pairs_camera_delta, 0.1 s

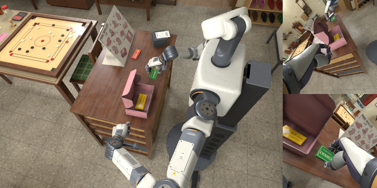R 85 -149 1283, 7 53 85, -96 -20 20, 45, tips 15 15 124, 21 75 125, 4 76 125, -12 75 121, -28 90 109. L -86 225 1049, 10 38 92, -5 92 -38, 0, tips 33 -78 95, 29 -110 122, 5 -40 64, -10 -37 59, -22 -38 54. Base. Camera 1965, -7 -54 -84

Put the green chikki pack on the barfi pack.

R: position x=-11 y=+50 z=-29 rotation rx=-0.3 ry=-0.4 rz=-1.0 grip=-15 thumb thumb_x=+0 thumb_y=+12 thumb_z=-2 index index_x=+0 index_y=-7 index_z=-1 middle middle_x=+0 middle_y=-4 middle_z=-1 ring ring_x=+0 ring_y=-1 ring_z=+0 little little_x=+0 little_y=+0 little_z=+0 | L: position x=+0 y=+1 z=+0 rotation rx=+0.1 ry=+0.0 rz=+0.0 thumb thumb_x=+0 thumb_y=+1 thumb_z=+1 index index_x=+1 index_y=+0 index_z=+0 middle middle_x=+0 middle_y=+0 middle_z=+0 ring ring_x=+0 ring_y=+0 ring_z=+0 little little_x=+0 little_y=+0 little_z=+0 | base forward=+0 left=+0 turn_left=+0.0
